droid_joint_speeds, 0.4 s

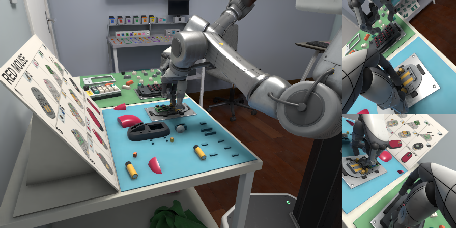R joints 17 60 -57 122 17 -35 38, 503 -204 67, 13 12 -98, 75 64 18, 21, tips 15 25 122, 17 77 124, 7 47 81, -11 43 72. L joints 20 14 -49 108 26 -77 -10, 490 -27 26, 4 12 -99, -36 93 10, 4, tips 17 -36 123, 19 -65 124, 7 -47 75, -10 -44 67. Torso joints 847. Base. Camera 495 720 363, 1 -90 -44, -100 -1 0

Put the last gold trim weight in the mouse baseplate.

[0.00, 0.00, 0.00, 0.00, 0.00, 0.00, 0.00, 0.80, 0.000, 0.000, 0.000, 0.000, 0.000, 0.000, 0.000, 0.000, 0.000, 0.000, 0.000, 0.000, 0.00, 0.00, 0.00, 0.02, 0.00, -0.01, 0.00, 0.96, 0.000, 0.000, 0.000, -0.002, 0.001, -0.001, -0.002, 0.001, 0.006, 0.000, 0.001, 0.006, 0.000, 0.000, 0.000, 0.000]
